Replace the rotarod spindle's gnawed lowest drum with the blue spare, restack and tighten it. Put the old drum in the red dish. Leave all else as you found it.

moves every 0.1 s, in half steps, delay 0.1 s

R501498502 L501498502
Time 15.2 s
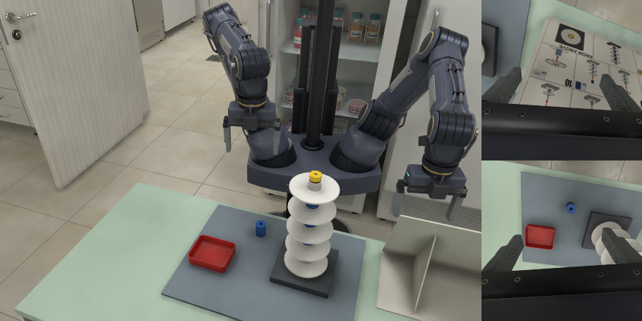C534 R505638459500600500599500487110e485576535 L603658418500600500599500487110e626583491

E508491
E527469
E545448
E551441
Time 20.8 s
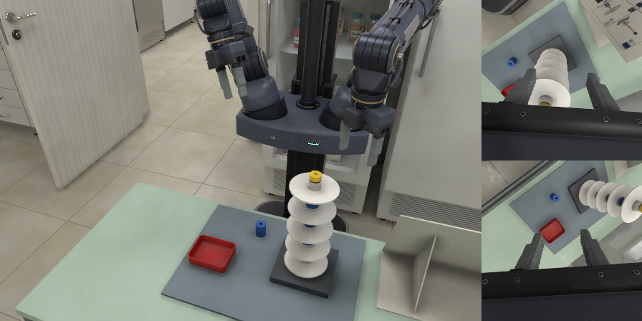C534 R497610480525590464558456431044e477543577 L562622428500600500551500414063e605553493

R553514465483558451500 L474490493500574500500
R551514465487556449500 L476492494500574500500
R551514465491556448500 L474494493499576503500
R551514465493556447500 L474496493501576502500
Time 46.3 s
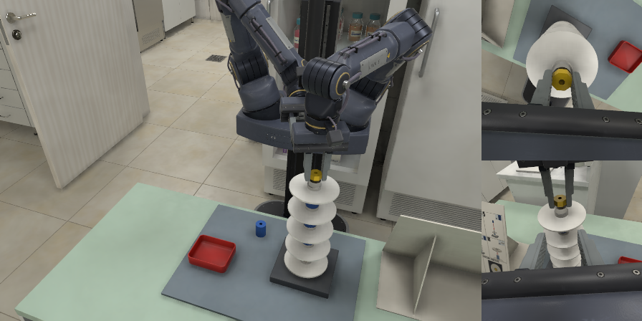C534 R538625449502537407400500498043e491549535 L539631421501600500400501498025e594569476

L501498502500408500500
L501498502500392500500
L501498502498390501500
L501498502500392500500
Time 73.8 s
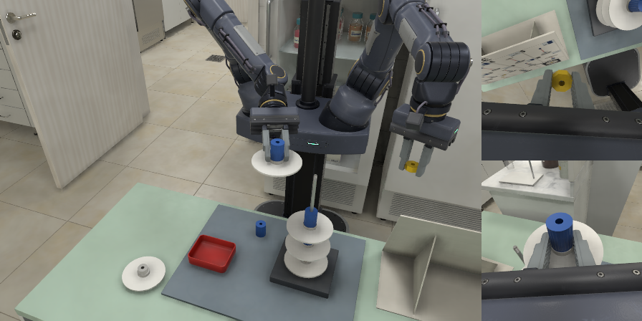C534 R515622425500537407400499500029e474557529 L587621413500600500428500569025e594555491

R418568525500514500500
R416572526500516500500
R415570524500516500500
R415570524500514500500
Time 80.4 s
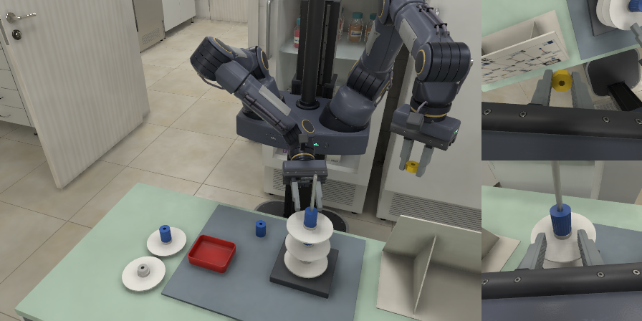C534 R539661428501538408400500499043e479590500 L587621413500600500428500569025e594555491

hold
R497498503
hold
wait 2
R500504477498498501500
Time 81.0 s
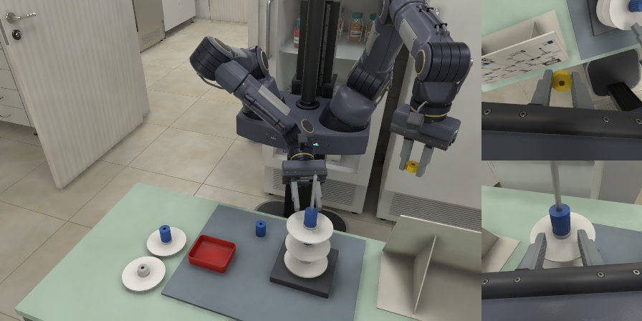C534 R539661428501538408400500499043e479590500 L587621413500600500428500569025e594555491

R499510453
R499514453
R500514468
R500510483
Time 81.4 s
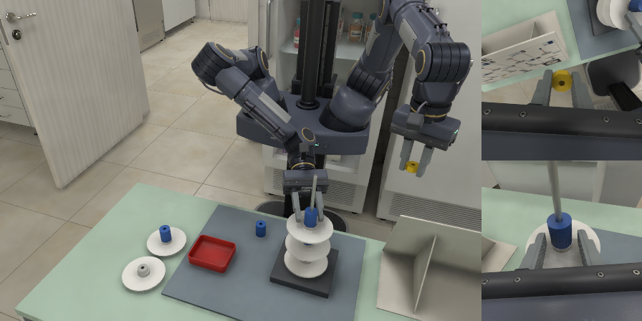C534 R539663420502538407400500498043e480593499 L587621413500600500428500569025e594555491

R499504496
hold
hold
R499498503499500498460
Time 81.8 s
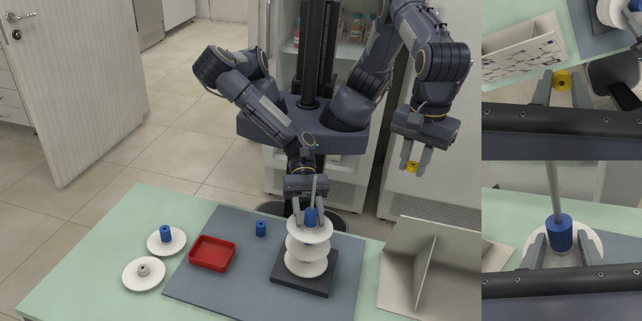C534 R539665418502538407400500498043e481595498 L587621413500600500428500569025e594555491

R499498503499500498460
R499498503500500500460
hold
R501498502498500501467
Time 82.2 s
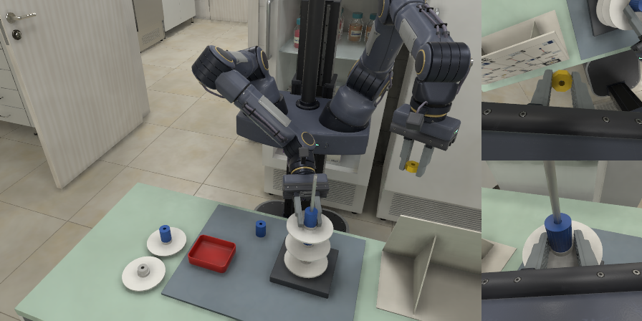C534 R539665418502538407400500498029e480595498 L587621413500600500428500569025e594555491

hold
R499500503500500500500
hold
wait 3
R499476503
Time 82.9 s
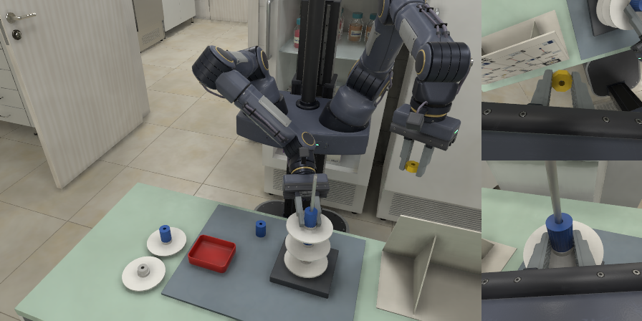C534 R539665418502537407400500498029e481595498 L587621413500600500428500569025e594555491

R499450503
R499420503
R499404503
R499396503
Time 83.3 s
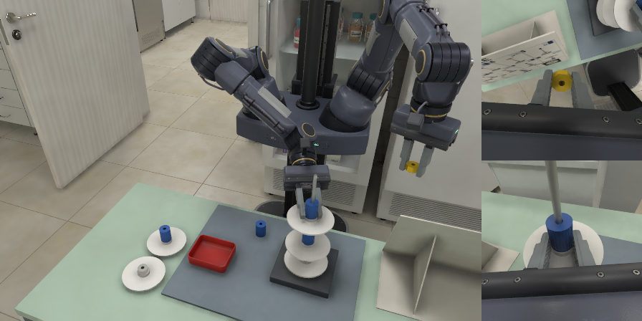C534 R539655418502537407400500498029e480588501 L587621413500600500428500569025e594555491

R499392503
R501394502
R501402502
R499422503
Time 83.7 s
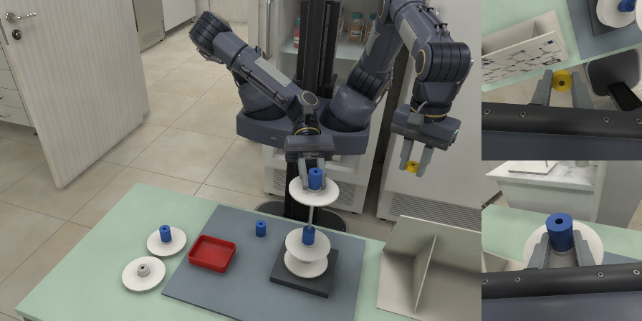C534 R539633418502537407400500498029e479574510 L587621413500600500428500569025e594555491

R497440503
R490452506
R475456514
R445476525
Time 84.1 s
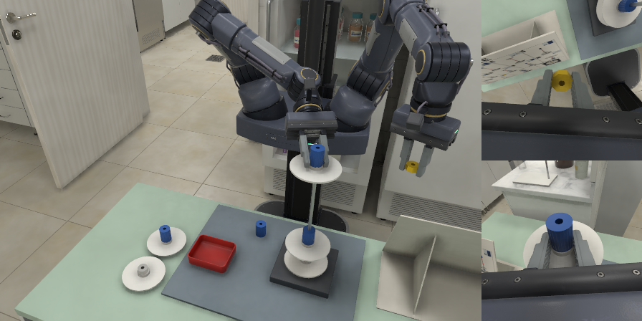C534 R538619419502537407400500498029e479567516 L587621413500600500428500569025e594555491

R422498536
R413514540
R414524539
R412540538500508500500
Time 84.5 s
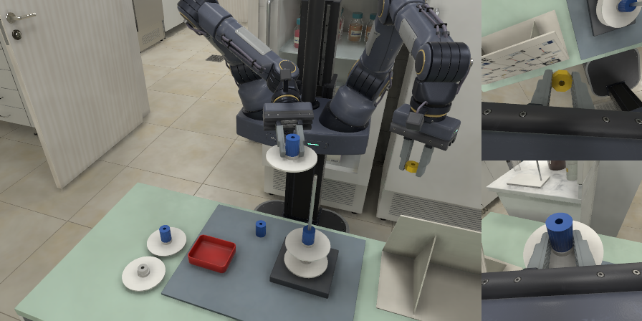C534 R524618425502537407400500498029e469562526 L587621413500600500428500569025e594555491

R414550537500518500500
R410556539500520500500
R414554539500516500500
R411558541500516500500
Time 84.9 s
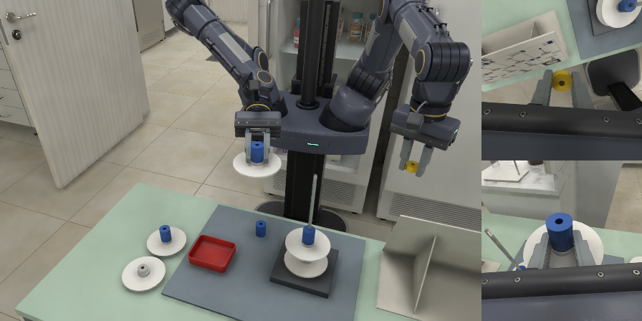C534 R505628433494537407400500507029e460564532 L587621413500600500428500569025e594555491

R410558539500516500500
R412558538500516500500
R414558539500516500500
R414556539500516500500
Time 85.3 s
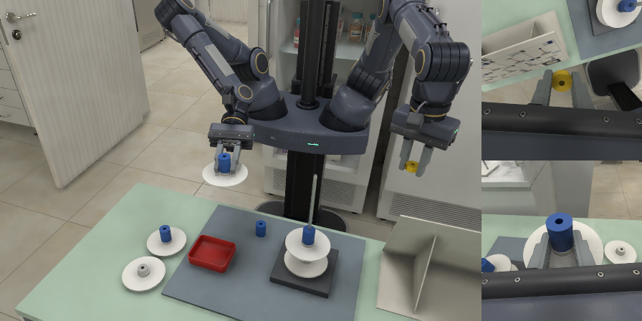C534 R485641441483537409402500519029e452569536 L587621413500600500428500569025e594555491

R414556539500516500500
R414556539500516500500
R414556539501516502500
R414556539501516502500
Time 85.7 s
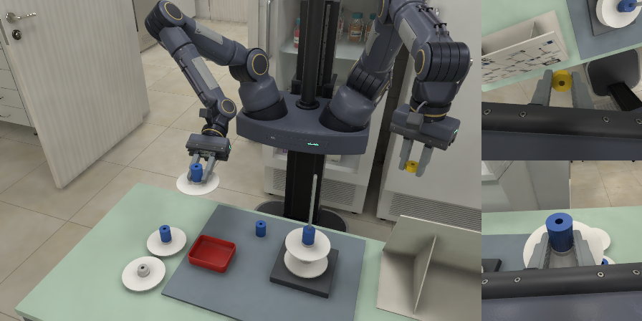C534 R466654449472538412405501530029e443577540 L587621413500600500428500569025e594555491

R413558540500516500500e467538519
R413558540500516500500e467540521
R416556539500516500500e468542523
R416556539500516500500e469546525
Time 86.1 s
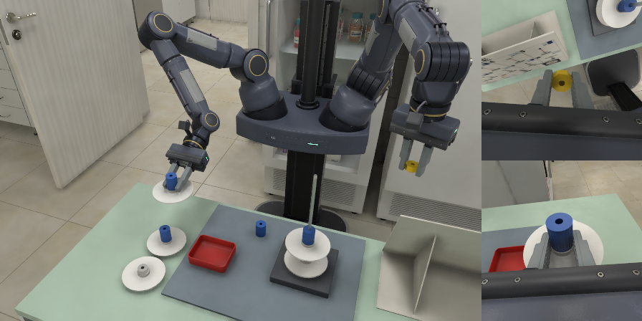C534 R447666457462538416409500541029e435585545 L587621413500600500428500569025e594555491

R416556539500516500500e473544523
R421556539500516500500e479544517
R432556535500516500500
R452562525
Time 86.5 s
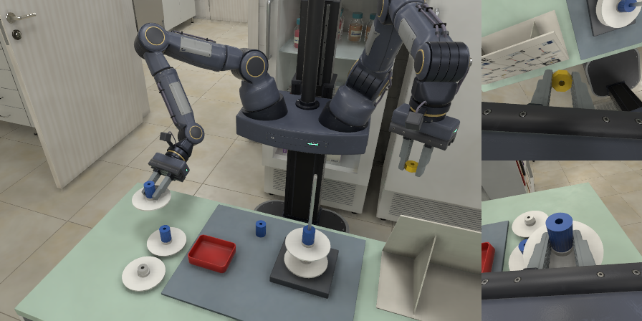C534 R429679465452538421414500551029e429595550 L586621413500600500428500569025e594555491

R470566516
R486560508
R497548503
R501524502
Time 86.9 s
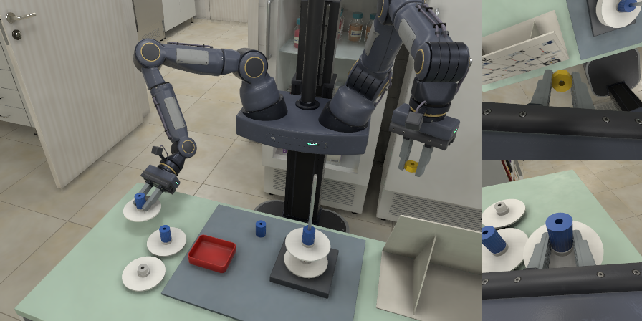C534 R421693468449538423416500555029e426607551 L586621413500600500428500569025e594555491

R501506504
hold
R503498501
hold
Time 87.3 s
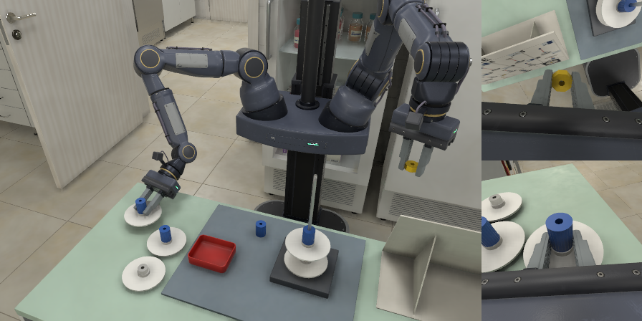C534 R421697468449538423416500555029e425610551 L586621413500600500428500569025e594555491

hold
R504496500
R504496499
hold
R503498501
hold
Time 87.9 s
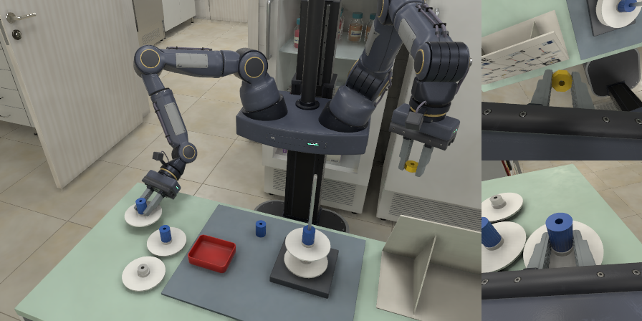C534 R421697468449538423416500555029e425610550 L586621413500600500428500569025e594555491

hold
R501514502499500503500
R501528502
R501524502
R501514502
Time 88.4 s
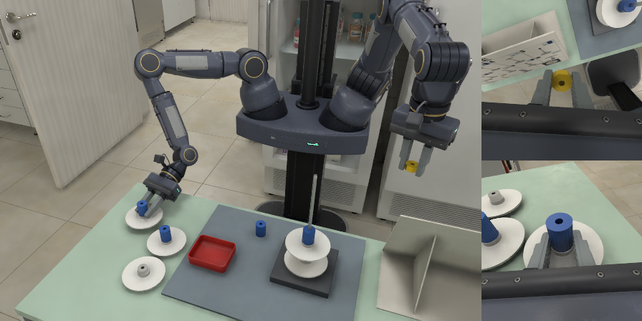C534 R421700468449537422416500555029e425614550 L586621413500600500428500569025e594555491

R501504502
R503502501500502500514
hold
R503500501500500500500
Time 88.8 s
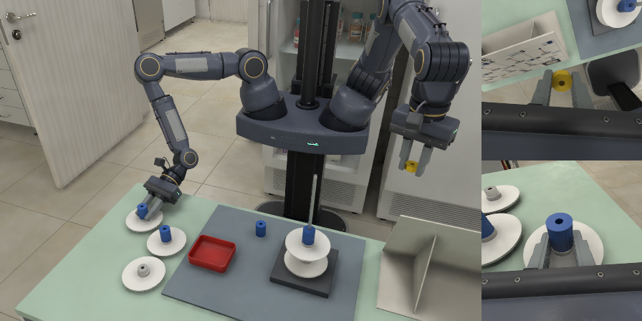C534 R421702468448537423417500555029e425616549 L586621413500600500428500569025e594555491

hold
hold
hold
hold
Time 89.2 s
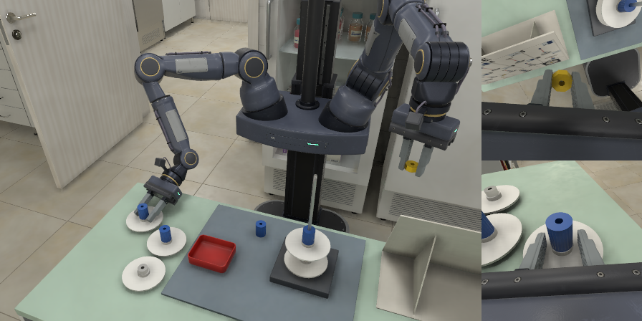C534 R422702468448537423417500555043e425616549 L587621413500600500428500569025e594555491

hold
R509478512
R517456523e503460507
R526428529e507436512
R536418522500498500500e509424514
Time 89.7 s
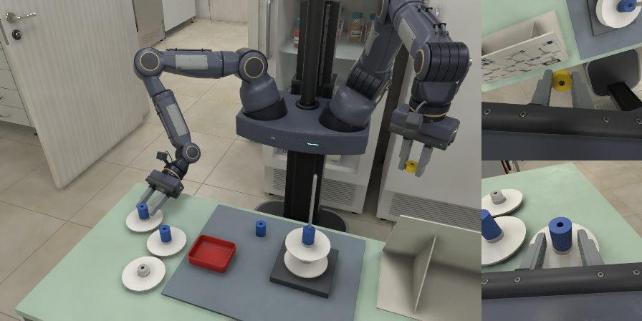C534 R424696471448537423417500556043e425612550 L586621413500600500428500569025e594555491

R562434500500492500500e514452492
R589462476500486500500e515486466
R602482465500484500500e515506449
R605486460500484500500
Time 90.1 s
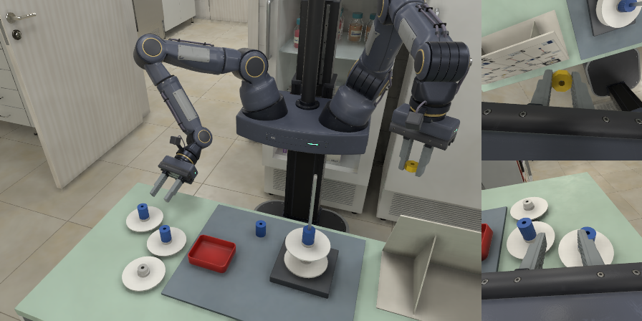C534 R439685470454538420413500550043e427602549 L587621413500600500428500569025e594555491

R608486458500482500500
R609486460500482500500
R607486461498484501500
R605488462500484500500e534516433
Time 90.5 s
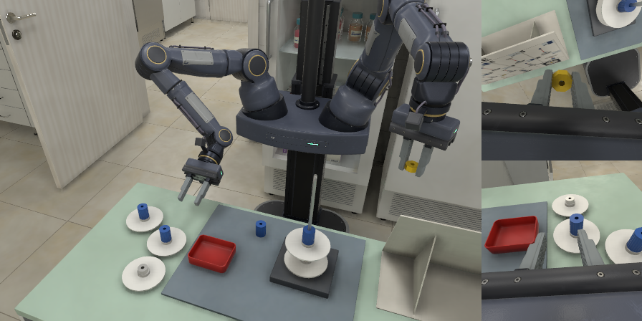C534 R462682461464538414408500538043e432604537 L587621413500600500428500569025e594555491

R605488462500484500500e542510430
R605488462500484500500
R608488463500482500500
R607486461500482500500
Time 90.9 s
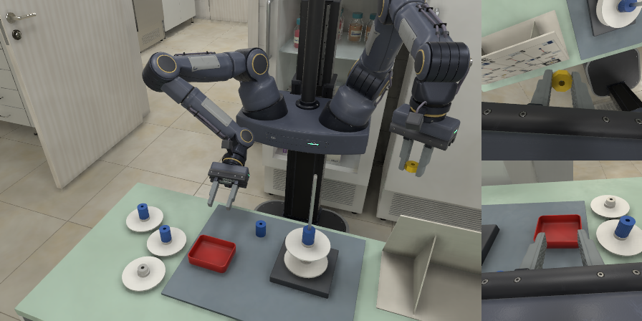C534 R485680453475538411404500527043e440607522 L587621413500600500428500569025e594555491

R603486462499484498500
R604488464499484498500
R606488464500484500500
R606486464500482500500e563502452
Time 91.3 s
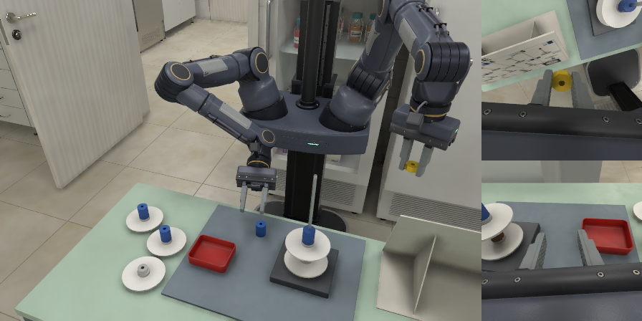C534 R507677444486538408401500515043e451610510 L587621413500600500428500569025e594555491

R604486464500482500500e563496457
R602488463500484500500
R592490465500484500500
R575494467500486500500
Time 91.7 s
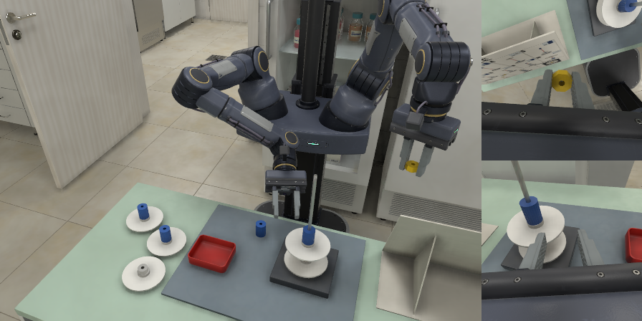C534 R530675436497538407400500503043e465611501 L587621413500600500428500569025e594555491

R548500464
R523506465
R507506478
hold
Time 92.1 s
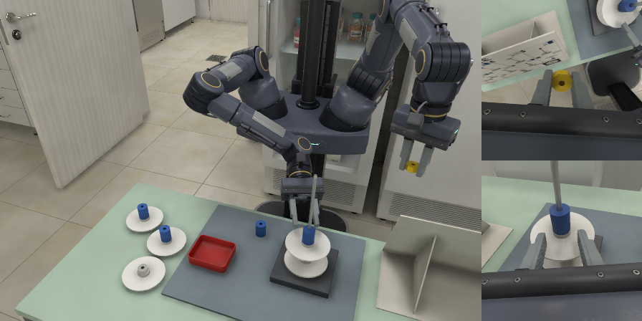C534 R539676428501538407400500499043e473612496 L587621413500600500428500569025e594555491

hold
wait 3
R499498503
R497498503
hold
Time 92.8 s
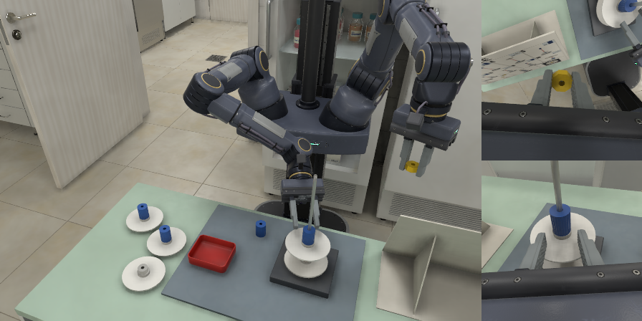C534 R539676428501538407400500498043e473613496 L587621413500600500428500569025e594555491

hold
hold
R500504477
R499510453499498498500
R499514453
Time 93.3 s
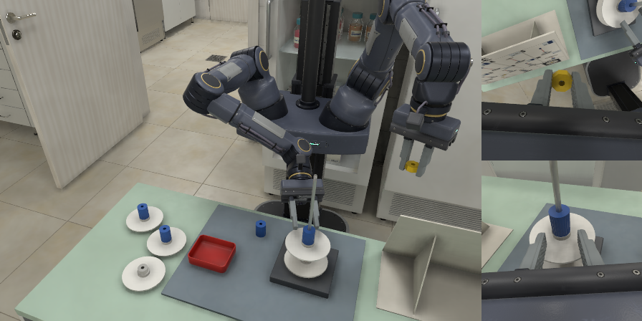C534 R539676426502538407400500498043e473613496 L587621413500600500428500569025e594555491

R500514468
R501508485500500500500
R499502496
hold
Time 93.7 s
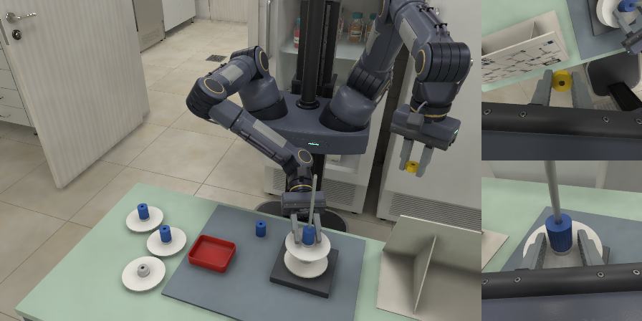C534 R539679418502538407400500498043e475616495 L587621413500600500428500569025e594555491

hold
R501500502500500500460
R501500502500500500460
R501498502500500500460
R499498503
R499498503500500500465
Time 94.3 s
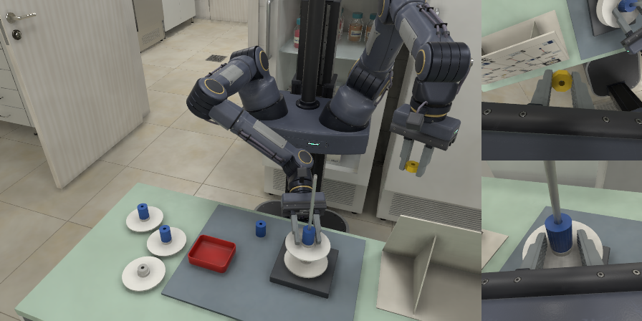C534 R539680418502538407400500498035e475616495 L587621413500600500428500569025e594555491

hold
hold
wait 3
R499474503
R499446503
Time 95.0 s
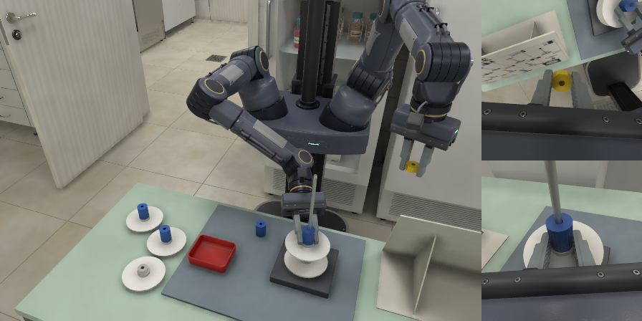C534 R539679418502538408400500498029e475616495 L587621413500600500428500569025e594555491

R499414503
R499398503
R499388503
R499390503
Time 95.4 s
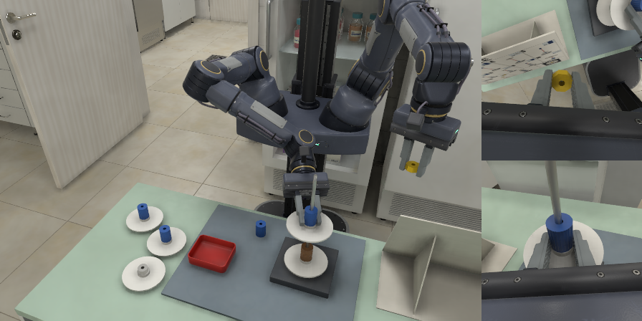C534 R539661418502538408400500498029e473605498 L587621413500600500428500569025e594555491

R499386503
R499388503
R499390503
R499394503
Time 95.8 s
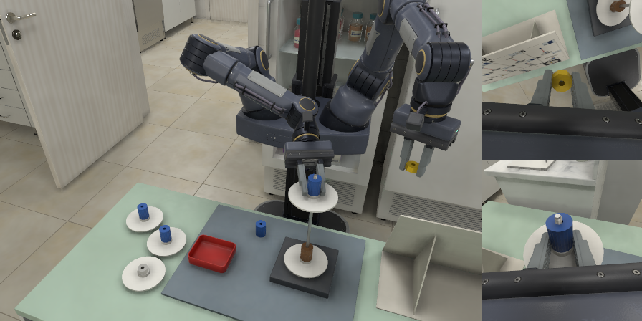C534 R539637418502538408400500498029e472589504 L587621413500600500428500569025e594555491

R499414503
R497438503
R488448509
R475456518
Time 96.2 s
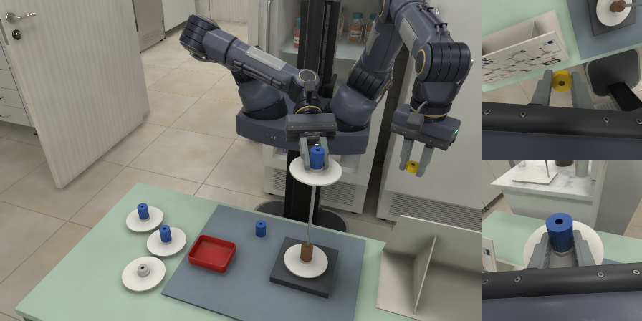C534 R538621419502538408400500498029e472578510 L587621413500600500428500569025e594555491

R451476534
R429498549
R418520555500502500500
R421534552500504500500
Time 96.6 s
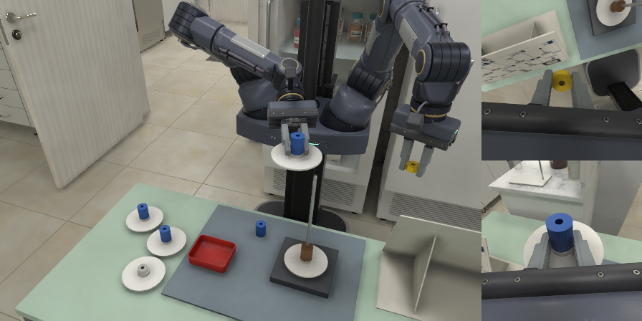C534 R526617426502538407400500498029e464572520 L587621413500600500428500569025e594555491

R424550548500510500500
R424562548500516500500
R424568548498516501500
R424570548500516500500
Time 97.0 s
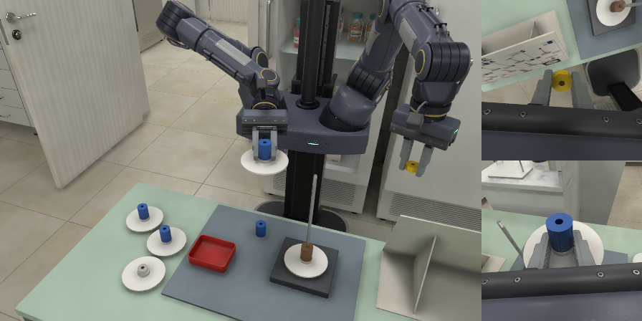C534 R510629437495538407400500506029e454573528 L587621413500600500428500569025e594555491

R426570548500516500500
R426570548500516500500
R426570548500516500500
R425572550500516500500
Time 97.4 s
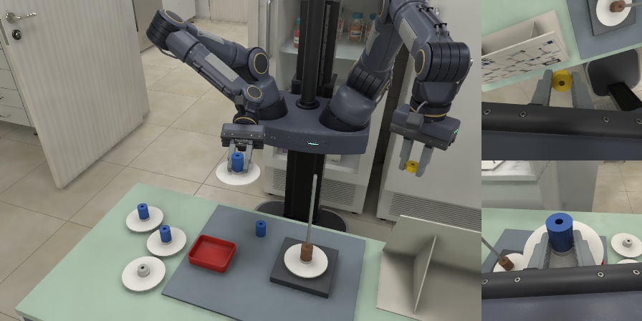C534 R493645446484537409402500518029e446580531 L587621413500600500428500569025e594555491

R427570549500516500500
R427570549500516500500
R426570548501516502500
R424570548501514502500
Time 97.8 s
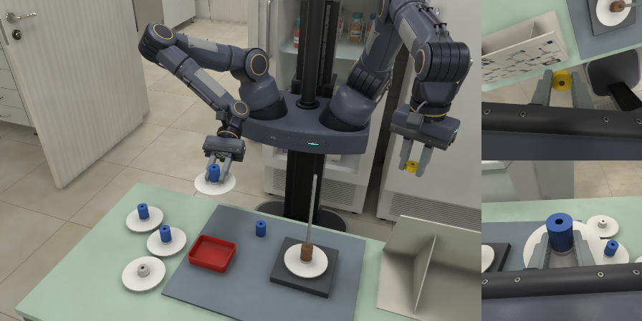C534 R477660457474538411404501529029e437590535 L587621413500600500428500569025e594555491

R427570549500514500500
R429570549500516500500
R432570545500518500500
R440568540498516501500
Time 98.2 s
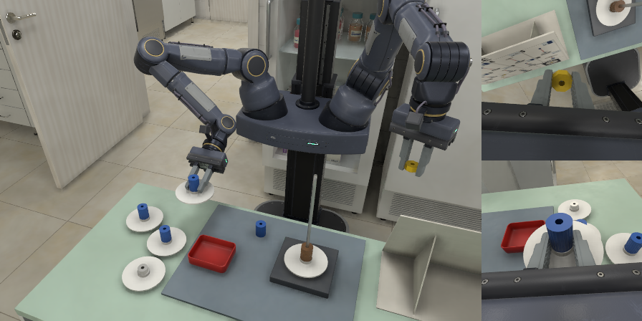C534 R461676467464538415408500539029e429602542 L587621413500600500428500569025e594555491

R458570529500510500500
R471570520
R487562511
R496552506
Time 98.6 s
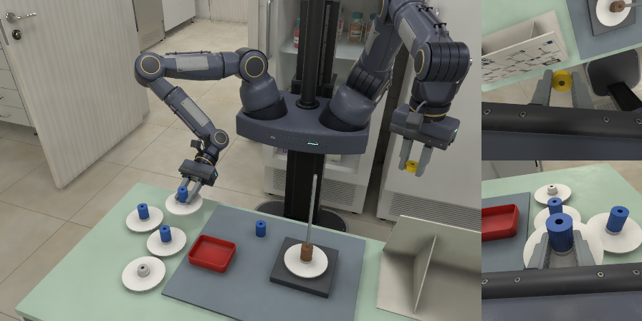C534 R452691472458538417411500545029e426615547 L586621413500600500428500569025e594555491

R501528502
R503508501
hold
hold
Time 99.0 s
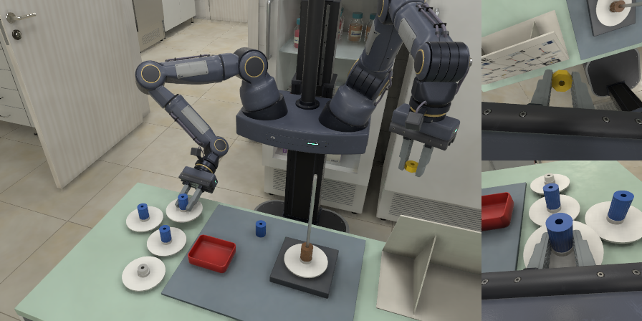C534 R452697472459538417411500545029e425622547 L587621413500600500428500569025e594555491

hold
hold
hold
R503496501
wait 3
R501514502498498501500
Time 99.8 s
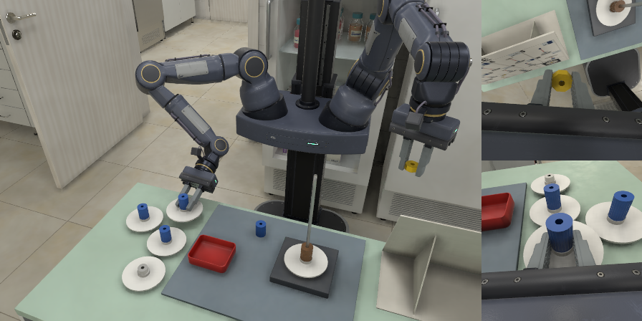C534 R453697472459538417411500545029e425622547 L587621413500600500428500569025e594555491

R501528502
R503526501
R503514501
R501506502
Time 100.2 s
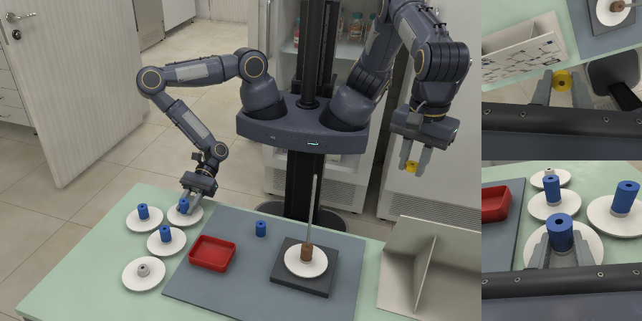C534 R453701472459537417410500544029e425626547 L586621413500600500428500569025e594555491

R501502502500500500514
hold
hold
hold
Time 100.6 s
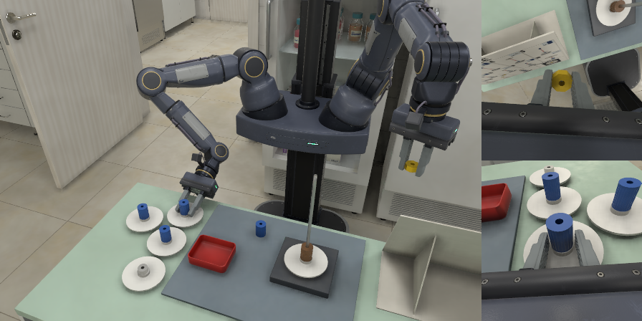C534 R453702472459537417410500544042e425627547 L587621413500600500428500569025e594555491

hold
hold
R507478512
R514456525
R520432531e498450507 Le499504498
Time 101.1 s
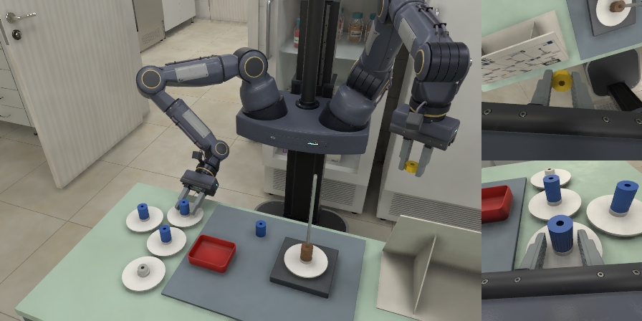C534 R453699474459537417410500544043e425626547 L586621413500600500428500569025e594555491

R530420523
R557440493501494502500
R583472464501486502500
R596490448500484500500
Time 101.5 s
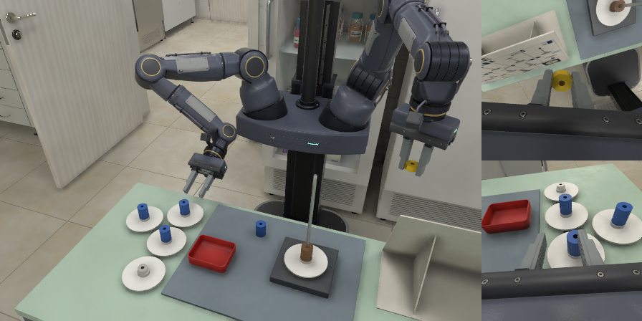C534 R463686475462537416409500541043e426617546 L587621413500600500428500569025e594555491

R599494445500484500500
R599496445498482501500e540522420
R597496446498482501500
R597496446500484500500
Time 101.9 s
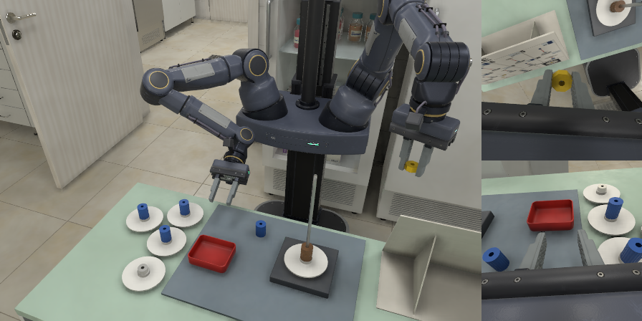C534 R484685463473537411404499529043e433622530 L587621413500600500428500569025e594555491

R599494445500484500500
R597494446500484500500
R597496446500484500500
R599496445500482500500e562506444
